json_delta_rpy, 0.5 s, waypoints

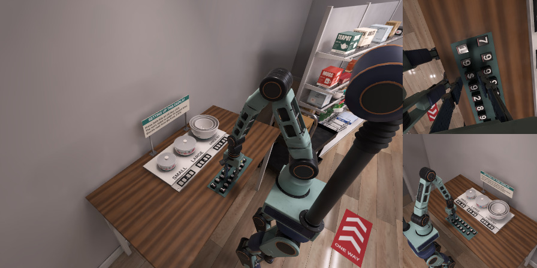R 333 13 65, 0 0 -100, 100 -1 0, 43. Base. Camera 50 694 944, 46 -63 -62, -81 -59 1

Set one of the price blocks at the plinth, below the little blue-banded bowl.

{"arm": {"position": {"x": -1.2, "y": -0.7, "z": -25.0}, "rotation": {"roll": 0.5, "pitch": 0.1, "yaw": 0.7}, "grip": 0.18}}
